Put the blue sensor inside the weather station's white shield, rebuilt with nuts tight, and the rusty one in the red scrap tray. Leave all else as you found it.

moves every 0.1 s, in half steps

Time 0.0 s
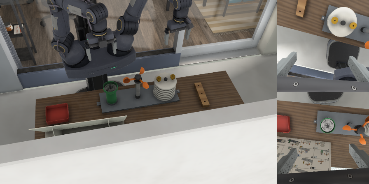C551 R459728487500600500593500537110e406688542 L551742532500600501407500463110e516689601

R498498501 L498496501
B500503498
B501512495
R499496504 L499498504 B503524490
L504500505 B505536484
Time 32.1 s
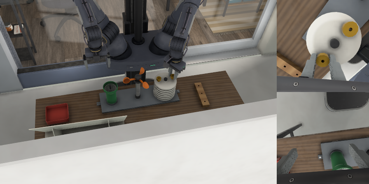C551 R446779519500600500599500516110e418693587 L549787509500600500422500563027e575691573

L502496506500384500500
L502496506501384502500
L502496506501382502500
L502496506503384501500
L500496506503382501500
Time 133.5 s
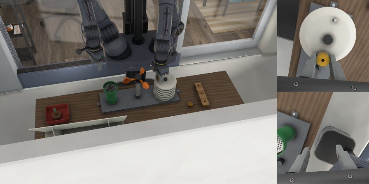C551 R444779521500600500438500578055e424690590 L530787505500600500527500404027e540690573

L503498501497614499500
L503498501497616499500
L503498501498618501500
L503498501498618501500
L503498501498616501500
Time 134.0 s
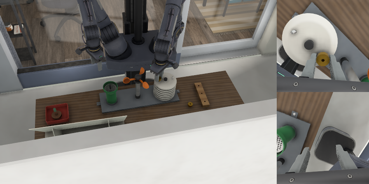C551 R444779521500600500438500578055e424690590 L530787505500600501427500431026e551689570

L503496501498618501500
L503496501498616501500
L503496501498618501500
L503498501498616501500
L501498502498616501500e523502492
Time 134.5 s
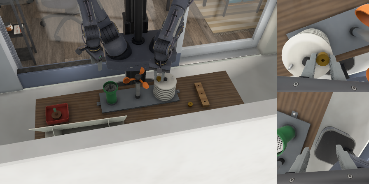C551 R444779521500600500438500578055e424690590 L530787505500600500406500534026e560691567

L501496502498618501500
L501496502498616501500
L501496502498616501500
L501496502498618501500
L501498502498618501500
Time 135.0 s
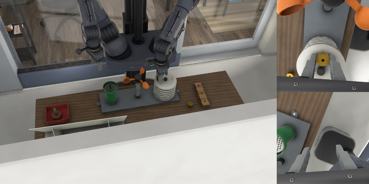C551 R444779520500600500438500578055e424690590 L530787505500600500487500599026e567692564

L501498502498618501500
L501498502498616501500
L501498504498618501500
L501498504498618501500
L501498504498616501500e518508496
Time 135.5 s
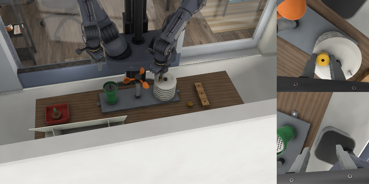C551 R444779520500600500438500578055e424690590 L530788505500600501583500556026e573695561

L501498504498618501500
L501498504498618501500
L501498504498618501500
L501498504500610500510
L501498504500570500500
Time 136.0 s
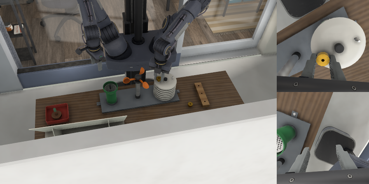C551 R444779521500600500438500578055e424690590 L530788505500600500589500454026e579698559

L501498504500532500500
hold
hold
L501496502
hold
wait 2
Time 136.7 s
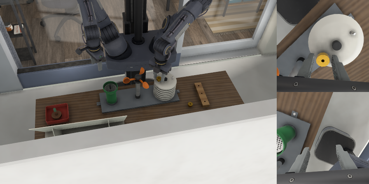C551 R444779521500600500438500578055e424690590 L530787505500600500581500442036e580699559

L501498502501452502500
L501498502501402502500
L501496502500384500500
L501498502502382499500
L501498502502384499500
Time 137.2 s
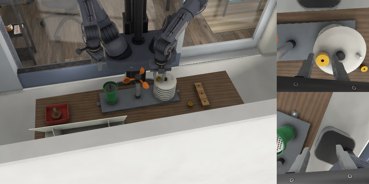C551 R444779521500600500438500578055e424690590 L530788505500600500599500516036e576696561

L501496502500382500500
L501496502500382500500
L501498502500382500500
L501498502500384500500
L501496502501384502500
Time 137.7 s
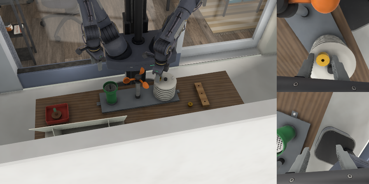C551 R444779521500600500438500578055e424690590 L530788505500600500530500595036e570693564

L501496502501382502500
L501498502502382499500
L501498502502382499500
L501498502500384500500
L501496502501384502500
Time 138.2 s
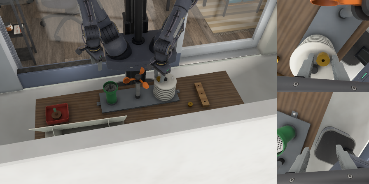C551 R444779521500600500438500578055e424690590 L530788505500600500428500569036e563691566

L501496504501384502500e468492511
L501498502502382499500
L499498503502384499500
L501498502501382502500
L501498502501384502500
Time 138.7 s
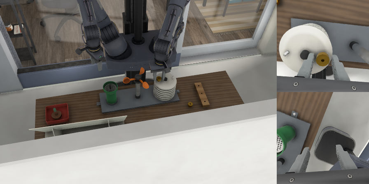C551 R444779521500600500438500578055e424690590 L530788505500600500405500468036e555690569

L501498502500382500500
L501496502500382500500
L501496504500384500500
L503498503503384501500
L501498502501384502500
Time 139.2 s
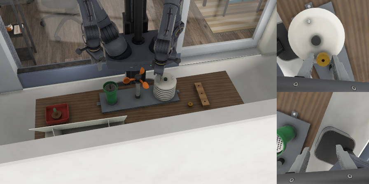C551 R444779521500600500438500578055e424690590 L530788505500600500486500401036e546689571

L500496500500384500500
L501498502500382500500e447508512
L503498501500382500500
L501496502501384502500
L501496502501388502479
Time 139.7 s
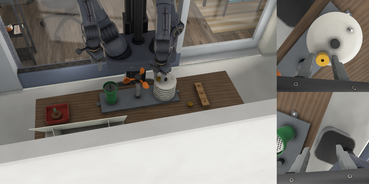C551 R444779521500600500438500578055e424690590 L530787505499600500582500443036e533691574

L501498504502428499500
L501498502500470500500e473508501
hold
hold
hold
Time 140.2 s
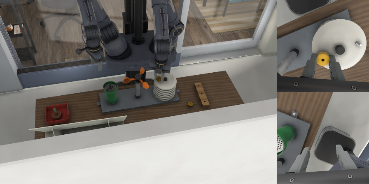C551 R444779521500600500438500578055e424690590 L530787505500600500596500473025e527693575

L503498503500500500500
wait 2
L503498503500548500500
L503498503500598500500
L503498503499618498500
L503498503497612499500
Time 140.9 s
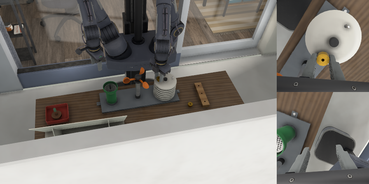C551 R444779521500600500438500578055e424690590 L530787505500600500558500419025e534691574

L503498503498588501500
L503498503500556500500
L503498503499542498500
L503498503499538498500
L503498501499538498500
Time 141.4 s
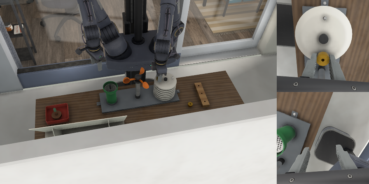C551 R444779521500600500438500578055e424690590 L530787505499600500512500401025e541689572

L503498501498546501500
L503498501497572499500
L503498501497600499500
L503498501498612501500
L503498501498616501500
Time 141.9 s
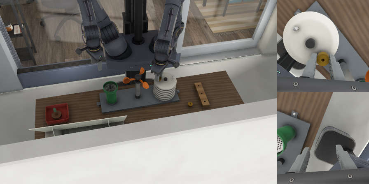C551 R444779521500600500438500578055e424690590 L530788505500600501435500424025e549689570

L503498501498616501500
L503498501498618501500
L503498501496616501500
L503498501496618501500
L503498501498618501500
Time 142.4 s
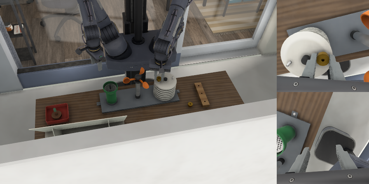C551 R444779521500600500438500578055e424690590 L530788505500600500403500524025e558690568

L503498501498618501500e523504492
L501498502498614501500
L501498502498616501500
L501498502498616501500
L501498502498616501500
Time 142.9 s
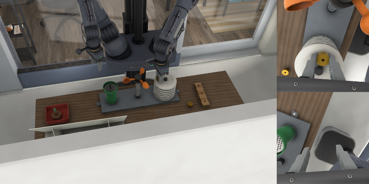C551 R444779520500600500438500578055e424690590 L530788505500600501477499597025e565692565

L501498502498620501500
L501498502498618501500
L499498503498618501500
L499498503498610501500
L499498504498584501500
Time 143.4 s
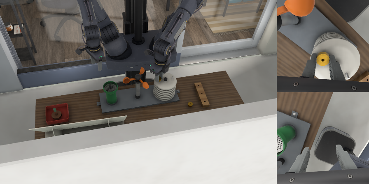C551 R444779520500600500438500578055e424690590 L530788505500600501573499568025e572694562

L501498504499554503500
L501498504499542503500
L501498504498540501500
L501498504498538501500
L501498504498544501500
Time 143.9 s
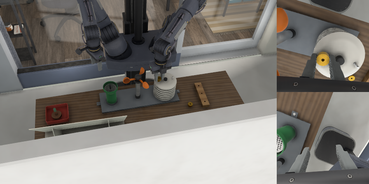C551 R444779521500600500438500578055e424690590 L530788505500600500594500535025e574696561

L501498504500570500500
L501498504500600500500e514508493
L501498504500614500500
L501498504500610500500
L502498506500574500500
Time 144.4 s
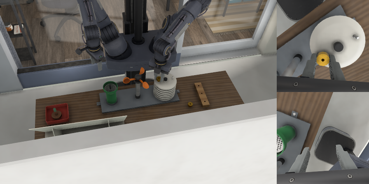C551 R444779521500600500438500578055e424690590 L530788505500600500585500448025e579698559

L502498506500532500500
hold
hold
L501498502500500500500
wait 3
L501498502500498500511
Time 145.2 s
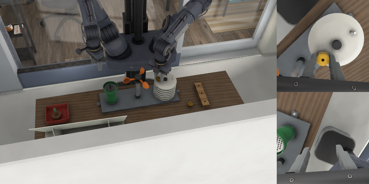C551 R444779521500600500438500578055e424690590 L530788505500600500581500441025e579699558

hold
hold
hold
hold
hold
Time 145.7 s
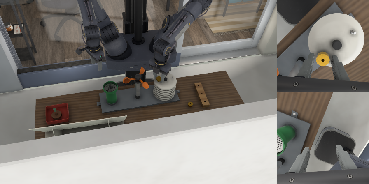C551 R444779521500600500438500578055e424690590 L530788505500600500581500442036e579699558

L501496504500498500500
L501496504500466500500
L501498504500424500500
L501498504500402500500
L501496504500396500500
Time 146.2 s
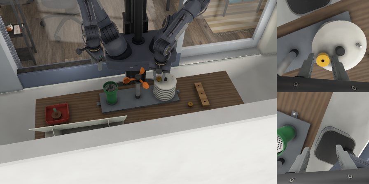C551 R444779521500600500438500578055e424690590 L530788505500600500599500485036e577697560

L501496502500398500500
L501498502501398502500
L501498502501396502500
L501498502500396500500
L501496502500396500500
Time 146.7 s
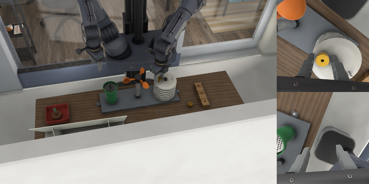C551 R444779521500600500438500578055e424690590 L530788505499600500575501566036e572694562

L501496502500398500500
L503498501502398499500
L501498502502402499480
L501498502500430500500
L501496502500466500500
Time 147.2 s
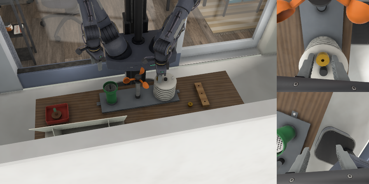C551 R444779521500600500438500578055e424690590 L530788505500600500488500599032e567692564

hold
hold
hold
hold
L501496502500542500500
L501496502500586500500
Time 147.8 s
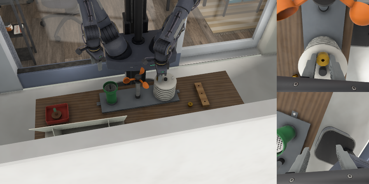C551 R444779521500600500438500578055e424690590 L530788505500600500496500600025e568693564

L501496502498604501500
L501498502500484500500
hold
hold
hold
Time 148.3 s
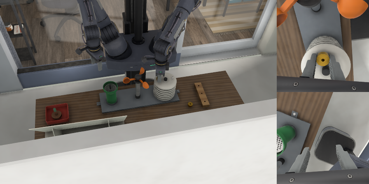C551 R444779521500600500438500578055e424690590 L530788505500600500507500600025e568693563

hold
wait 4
L501496502498498501511
L501494502
L501478502
L501460497500494500519
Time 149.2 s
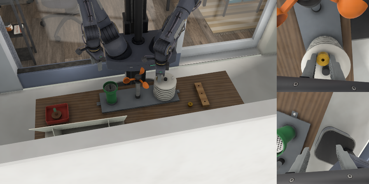C551 R444779520500600500438500578055e424690590 L530787505500600500506500600031e568693564

L510448481498478501500
L523468462500462500500
L540494444500450500500
L554510436501442502500
L571520437501432502500
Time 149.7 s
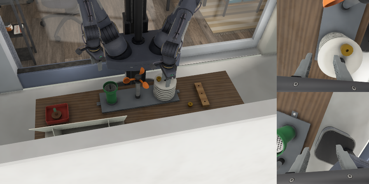C551 R444779520500600500438500578055e424690590 L538782494500600500470500595044e568694561

L582530444500428500500
L585536457500428500500
L585540470500430500500
L592552485500424500500
L594562495500422500500
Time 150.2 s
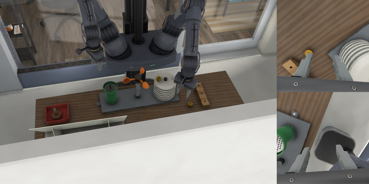C551 R444779521500600500438500578055e424690590 L564795483499600500412499548044e571700553

L580568504500426500500
L561570510499434498500
L535556509497450499500
L515538507498466501500
L506518504500484500500
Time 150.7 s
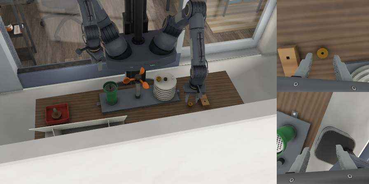C551 R444779521500600500438500578055e424690590 L575810484500600500400500503044e572704548

hold
hold
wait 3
L498498501
hold
hold
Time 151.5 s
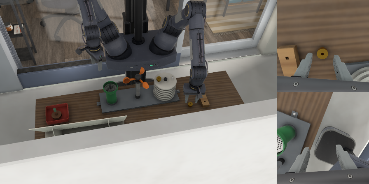C551 R444779521500600500438500578055e424690590 L575811484500600500400500501044e572704547

hold
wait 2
L501512502
L503528501
L503534501
L501528502500500500472
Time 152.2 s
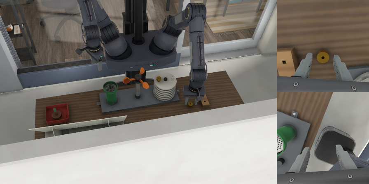C551 R444779521500600500438500578055e424690590 L575816484500600500400500501044e572707544

L499516503
hold
hold
hold
hold
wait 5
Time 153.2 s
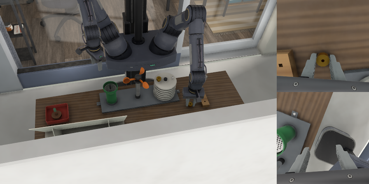C551 R444779521500600500438500578055e424690590 L575819484500600500400500501027e572708543

L501480502500494500500
L499460503500484500500
L496448506498456501500
L493446511500426500500e464472523
L486442515500408500500
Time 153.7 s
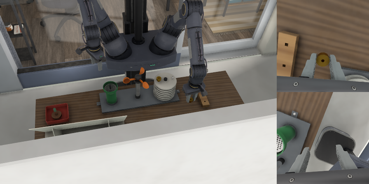C551 R444779521500600500438500578055e424690590 L574808485500600500408500461027e568703548

L479440520500398500500
L475442526500394500500
L473446531501394502500
L471448531501394502500
L468450535501392502500
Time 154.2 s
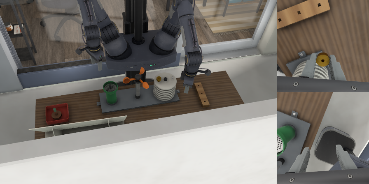C551 R444779521500600500438500578055e424690590 L567793492500600499482499402027e556695558

L466454535501394502500
L465456538501394502500
L465458538503396501500
L463458540503392501500
L463464540502394499500e444492545
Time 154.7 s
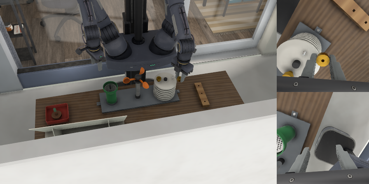C551 R444779521500600500438500578055e424690590 L557782503500600500574500432027e544689571

L463470540500400500500e441498544
L466484535500412500500
L474498528500428500500
L485510518500452500500
L496514508501476502500
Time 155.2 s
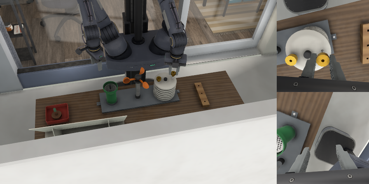C551 R444779521500600500438500578055e424690590 L549781509500600499600500491027e531690579

L501510502
L501502502500498500500
hold
hold
hold
L503502503
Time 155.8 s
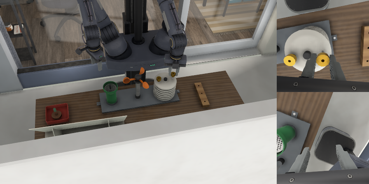C551 R444779521500600500438500578055e424690590 L549782509500600500600500493027e530690578

L503506503
L503506501
L501506502
L501506502
L503506501
